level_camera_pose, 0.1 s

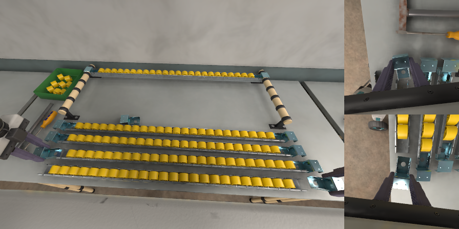R 505 473 67, 0 100 0, 18 0 98, 40. L -495 501 180, -1 100 0, -10 0 99, 40. Base. Head 3 54. Camera 524, 0 81 58, 100 0 0
R626618267500600500518500598040 L376625295499600500490500599040 B500500500 E500500

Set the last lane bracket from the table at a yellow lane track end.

R626624267500600501521499598030 L376625295499600500490500599001 E501500
